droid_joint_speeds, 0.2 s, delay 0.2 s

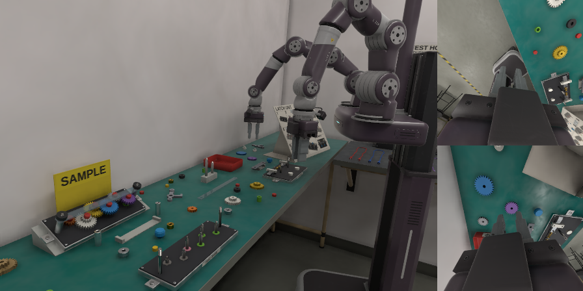R joints 4 49 14 85 0 33 84, 508 -218 116, -2 0 -100, -100 -4 2, 26. L joints 30 -1 49 112 0 19 6, 291 321 177, 0 0 -100, 59 -81 0, 20. Torso joints 782. Base. Camera 322 1341 450, 22 -95 -24, -97 -23 4

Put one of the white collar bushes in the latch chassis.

[0.44, 0.21, -0.04, -0.25, -0.01, 0.08, -0.37, 0.72, 0.01, 0.00, 0.00, 0.00, 0.00, 0.00, -0.01, 0.79, 0.000, 0.000, 0.000, 0.00]
